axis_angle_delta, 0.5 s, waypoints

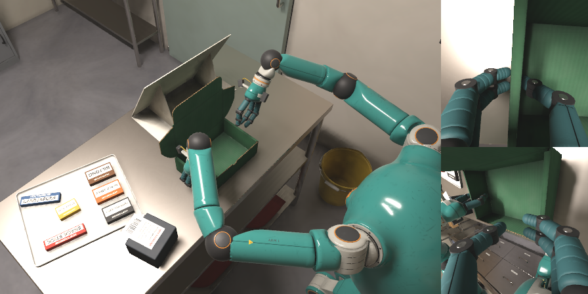R 612 42 144, -1 60 -80, -2 -80 -60, 24, tips 0 -21 146, 12 20 146, -12 21 147. L 626 277 32, 18 -1 -98, 0 -100 1, 9, tips 0 13 144, 12 -13 145, -12 -13 145. Base. Camera 63 755 1158, 41 -45 -79, -74 -67 0

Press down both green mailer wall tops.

right position: 0.0 0.1 -0.5; gripper: 2.5; thumb: 0.0 0.0 0.0; index: 0.0 0.0 0.0; middle: 0.0 0.0 0.0
left position: -0.3 -0.4 7.7; rotation: -0.99 0.14 -0.06 13.0; gripper: 2.1; thumb: 0.0 0.6 0.1; index: 0.0 -0.5 0.1; middle: 0.0 -0.5 0.1
base: 0.0 -0.1 0.0
